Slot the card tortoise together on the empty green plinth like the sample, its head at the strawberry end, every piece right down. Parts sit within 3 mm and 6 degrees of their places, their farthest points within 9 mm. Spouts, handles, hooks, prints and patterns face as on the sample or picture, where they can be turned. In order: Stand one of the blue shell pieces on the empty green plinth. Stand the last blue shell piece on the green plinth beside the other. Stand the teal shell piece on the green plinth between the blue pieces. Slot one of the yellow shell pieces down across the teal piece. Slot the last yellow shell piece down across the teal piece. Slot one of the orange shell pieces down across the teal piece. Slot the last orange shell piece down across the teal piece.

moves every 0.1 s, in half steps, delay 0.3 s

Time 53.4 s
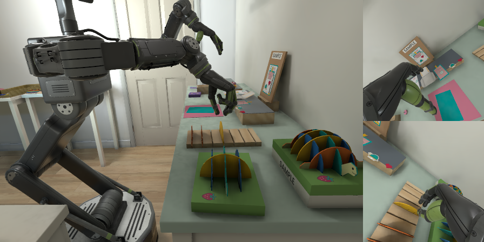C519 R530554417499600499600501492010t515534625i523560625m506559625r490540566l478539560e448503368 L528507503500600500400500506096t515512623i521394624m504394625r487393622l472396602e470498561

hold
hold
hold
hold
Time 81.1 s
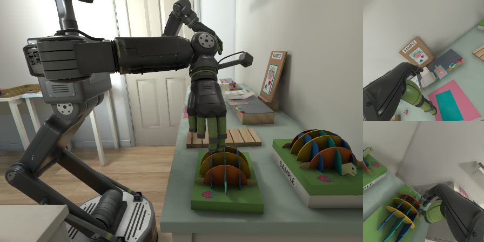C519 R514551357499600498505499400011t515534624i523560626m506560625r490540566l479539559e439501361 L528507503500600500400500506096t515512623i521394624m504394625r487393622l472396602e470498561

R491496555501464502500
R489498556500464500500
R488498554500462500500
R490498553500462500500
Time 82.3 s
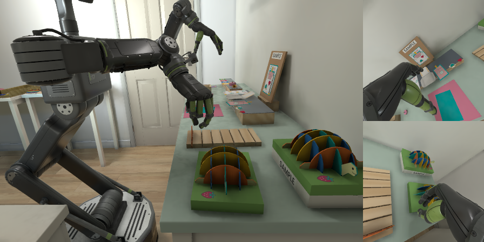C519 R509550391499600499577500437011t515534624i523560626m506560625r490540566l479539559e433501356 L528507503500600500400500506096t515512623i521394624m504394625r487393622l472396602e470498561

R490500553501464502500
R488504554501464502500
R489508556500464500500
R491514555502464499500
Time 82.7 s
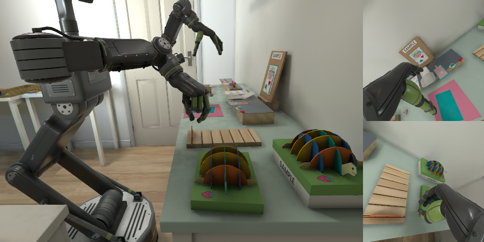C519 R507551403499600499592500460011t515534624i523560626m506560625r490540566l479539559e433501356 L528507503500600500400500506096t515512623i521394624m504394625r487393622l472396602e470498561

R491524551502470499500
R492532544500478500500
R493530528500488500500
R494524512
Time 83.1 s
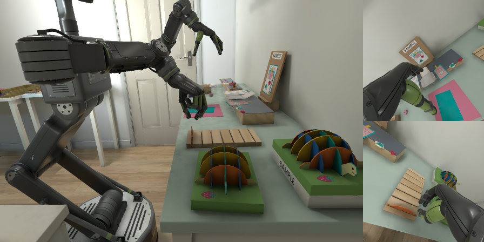C519 R505554415499600499599501486011t515534624i523560626m506560625r490540566l479539559e435502357 L528507503500600500400500506096t515512623i521394624m504394625r487393622l472396602e470498561

R497512504
hold
hold
hold
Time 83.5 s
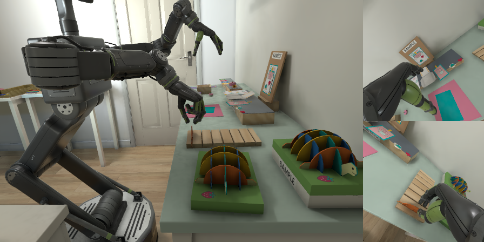C519 R504560419499600499600501494011t515534624i523560626m506560625r490540566l479539559e436505359 L528507503500600500400500506096t515512623i521394624m504394625r487393622l472396602e470498561

hold
hold
R499498498
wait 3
R498504501500498500500
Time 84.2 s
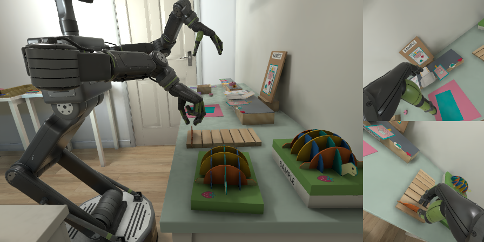C519 R505560419499600499600501494011t515534624i523560626m506560625r490540566l479539559e436505358 L528507503500600500400500506096t515512623i521394624m504394625r487393622l472396602e470498561

R496510502
R496516502
R498518501
R498518501
R498514501
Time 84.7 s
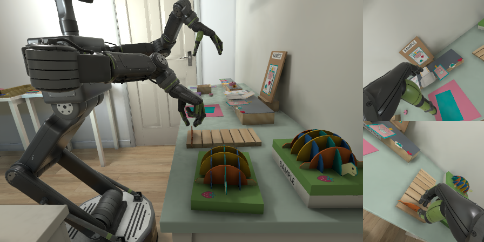C519 R504562419499600499600501495011t515534624i523560626m506560625r490540566l479539559e436506358 L528507503500600500400500506096t515512623i521394624m504394625r487393622l472396602e470498561

hold
hold
hold
Rt500503500i500494499m500495500
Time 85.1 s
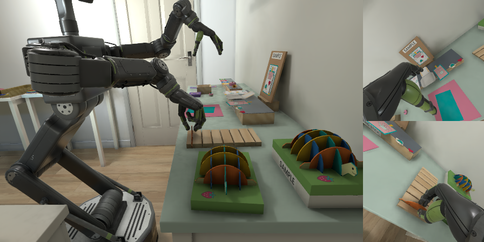C519 R504566419499600499600501495011t515534624i523560626m506560625r490540566l479539559e436507359 L528507503500600500400500506096t515512623i521394624m504394625r487393622l472396602e470498561

hold
Rt500503501i500494500m500495500
Rt500503500i500496500m500495500
Rt500504500i500496500m500495500
Rt500505500
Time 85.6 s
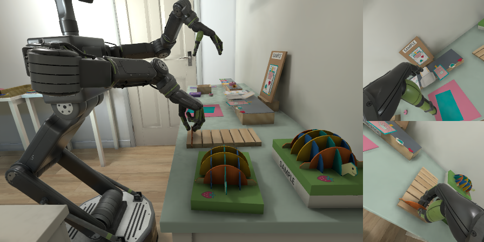C519 R504566419499600499600501495003t515536624i523554625m506555625r490540566l479539559e436507359 L528507503500600500400500506096t515512623i521394624m504394625r487393622l472396602e470498561

Rt500503499i500499499m500499499
Rt501509497i499497499m500497498r500500498l500501499
R498492501t502514494i498494497m499494496r500500497l500500497
R499482503t502515494i498492497m499493496
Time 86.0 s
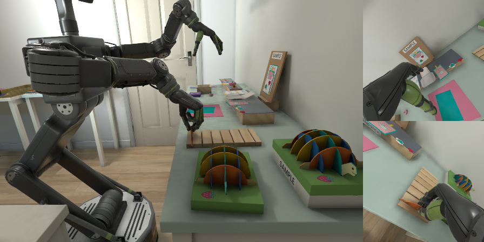C519 R504565419499600499600501495000t515538625i524552626m506552626r490540566l479539559e436507359 L528507503500600500400500506096t515512623i521394624m504394625r487393622l472396602e470498561

R498468501500502500500i498491497m499492496r500500497l501500497
R499452498500508500500t501514495r500500497
R502444495499516498500l501501498
R502446490499526498500r500500497l500500498
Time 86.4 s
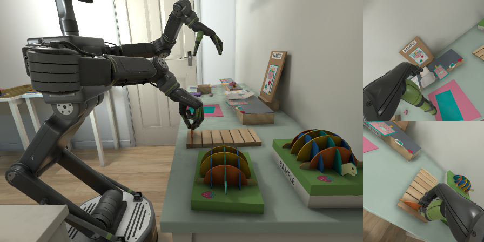C519 R504562419499600499600501494000t515540624i523552625m506552625r490540563l479539556e436506358 L528507503500600500400500506096t515512623i521394624m504394625r487393622l472396602e470498561

R504454485499534498500
R507462481499536498500r500501497l500500498
R509468476499536498500
R510472471499538498500e515484513
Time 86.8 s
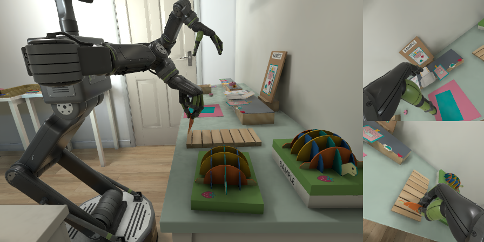C519 R505552417500600499597500476000t515539624i523551626m506551625r491540559l479539554e438502360 L528507503500600500400500506096t515512623i521394624m504394625r487393622l472396602e470498561

R510476469499538498500m500494497r499501498l500501499e511482510
R511482466497536499500
R511486466497536499500
R512486465497536499500
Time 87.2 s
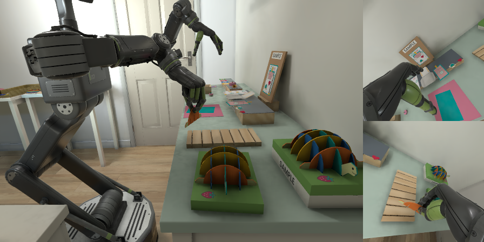C519 R508546411501600499587498450000t515539624i523551626m506551625r490541557l479540552e440499362 L528507503500600500400500506096t515512623i521394624m504394625r487393622l472396602e470498561

R513492463497536499500r500502499l500501499
R513494463499536498500
R512496464499536498500
R512498464497536499500
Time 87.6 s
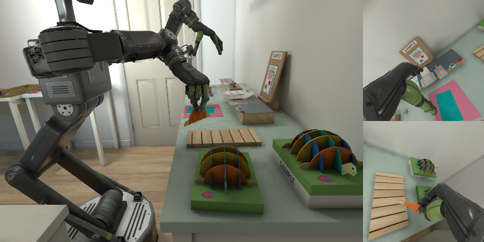C519 R511544403501600497570497429000t515539624i523551626m507551625r490542556l478541551e443498364 L528507503500600500400500506096t515512623i521394624m504394625r487393622l472396602e470499561

R512498464497536499500
R512498465497536499500
R513498463497536499500
R513498463497536499500e517488518
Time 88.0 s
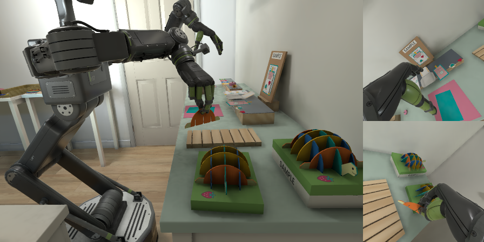C519 R514543394501600496549496413000t515539624i523551626m507551625r490543556l478542551e445498366 L528507503500600500400500506096t515512623i521394624m504394625r487393622l472396602e470499561

R512498464497536499500e518480520
R512496464497536499500e517476521
R512500464497536499500e518480525
R513496463497536499500e523482529
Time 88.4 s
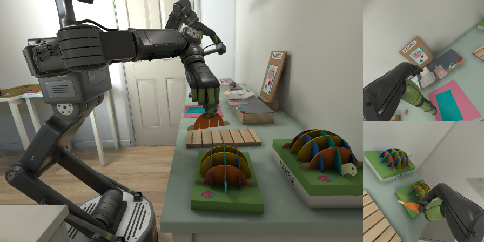C519 R517543386500600494523494403000t515539624i523551625m507551625r490543556l478542551e448495370 L528507503500600500400500506096t515512623i521394624m504394625r487393622l472396602e470498561

R514498460497534499500e519490526
R516500455497530499500
R513504458497522499500
R508506470497512499500
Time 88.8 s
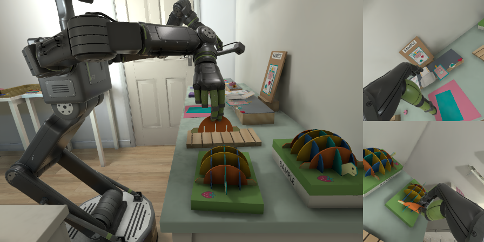C519 R520544378498600493497493400000t515539624i523551625m507551625r490543556l478542551e452492375 L528507503500600500400500506096t515512623i521394624m504394625r487393622l472396602e470498561

R503506483
R499500494500502500500
hold
R499496503
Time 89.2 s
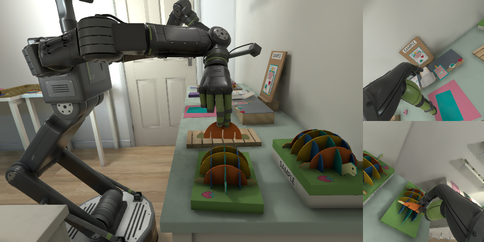C519 R523546371498600492486491401000t515539624i523551625m507551625r490543556l478542551e454493377 L528507503500600500400500506096t515512623i521394624m504394625r487393622l472396602e470498561

R499498503
R499502503499500498500
R498508501500500496500
R496516500499500494500
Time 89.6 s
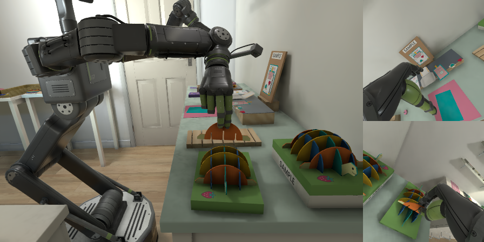C519 R523546370497600492485492401000t515539624i523551625m507551625r490543556l478542551e454493377 L528507503500600500400500506096t515512623i521394624m504394625r487393622l472396602e470498561

R496524500500500496500
R496528502501502497500
R498526501
R498526501
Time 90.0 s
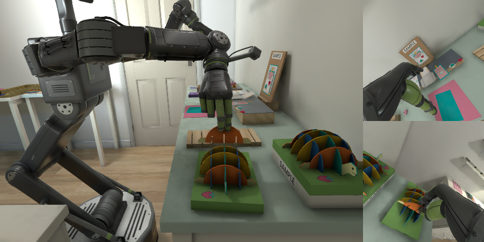C519 R523549370501600492485492401000t515539624i523551625m507551625r490543556l478542551e454495376 L528507503500600500400500506096t515512623i521394624m504394625r487393622l472396602e470498561

R498528501
R498524501
R498518501
R499514503
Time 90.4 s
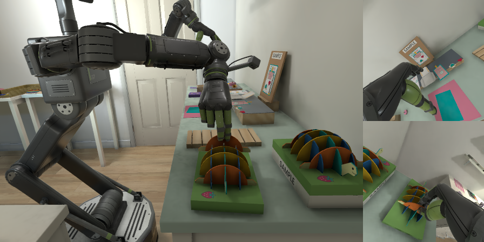C519 R523556370501600492484492402000t515539624i523551625m507551625r490543556l478542551e454498376 L528507503500600500400500506096t515512623i521394624m504394625r487393622l472396602e470498561

R499506503
hold
hold
R498496501t501507498i499496499m499497499
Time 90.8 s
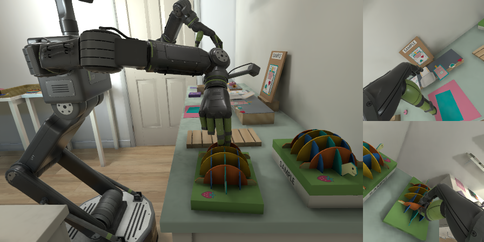C519 R523559370501600492484492402000t515539624i523551626m507552625r490543556l478542551e454499376 L528507503500600500400500506096t515512623i521394624m504394625r487393622l472396602e470498561

Rt500499500i500499500m500499500
R498494501t500498500i500502500m500502500
R498492501t500496500i500505500m500504500
R499486503502498499500t500495500i500508500m500507499r500499502l500499501
R496480502504498500500t500495500i500507500m500506500r500496503l501497503
R496476502508500503500t500499500r500499505l501498505
R500476504511500504500i500501499r500499504
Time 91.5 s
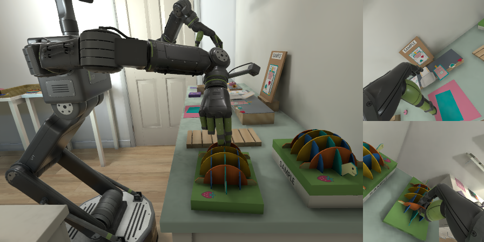C519 R523558370501600492484493402003t515536624i523554626m506555625r490543556l478542551e454499376 L528507503500600500400500506096t515512623i521394624m504394625r487393622l472396602e470498561

R502484510508498503500r500502505l500500503
R502494514504500500500r500499505l500501503
R500506513l500500503
R497514508500500500500r500499503
